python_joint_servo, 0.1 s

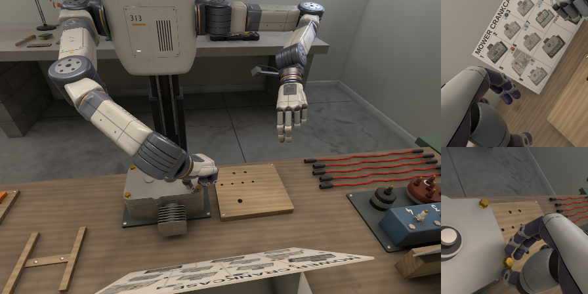R joints 76 -6 -85 36 116 -83 -94, 564 102 118, -2 3 -100, -64 76 4, 18, tips 15 30 124, 24 63 125, 7 64 125, -10 40 66, -22 39 60. L joints 88 93 -99 127 52 -34 24, 490 362 217, 32 10 -94, -87 44 -25, 50, tips 15 -15 124, 24 -79 126, 6 -79 125, -10 -40 66, -21 -39 60. Torso joints 783. Base. Camera 991 80 604, -76 14 -63, 16 99 3
right.servo_j([1.329, -0.099, -1.483, 0.622, 2.030, -1.451, -1.637])
right.gripper.move(0.018)
right.move_thumb(0.015, 0.030, 0.124)
right.move_index(0.024, 0.063, 0.125)
right.move_middle(0.007, 0.064, 0.125)
right.move_ring(-0.010, 0.040, 0.066)
right.move_little(-0.022, 0.039, 0.060)
left.servo_j([1.528, 1.617, -1.722, 2.221, 0.901, -0.601, 0.421])
left.gripper.move(0.050)
left.move_thumb(0.015, -0.015, 0.124)
left.move_index(0.024, -0.079, 0.126)
left.move_middle(0.006, -0.079, 0.125)
left.move_ring(-0.010, -0.040, 0.066)
left.move_little(-0.021, -0.039, 0.060)
torso.move(0.783)
base.move(0.000, 0.000, 0.000)

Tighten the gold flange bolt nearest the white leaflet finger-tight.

right.servo_j([1.317, -0.116, -1.487, 0.588, 2.020, -1.448, -1.653])
right.gripper.move(0.019)
right.move_middle(0.006, 0.064, 0.125)
right.move_little(-0.021, 0.039, 0.059)
left.servo_j([1.526, 1.616, -1.723, 2.215, 0.904, -0.596, 0.417])
left.move_index(0.023, -0.080, 0.126)
left.move_middle(0.006, -0.080, 0.125)
left.move_ring(-0.010, -0.040, 0.065)
left.move_little(-0.021, -0.039, 0.059)
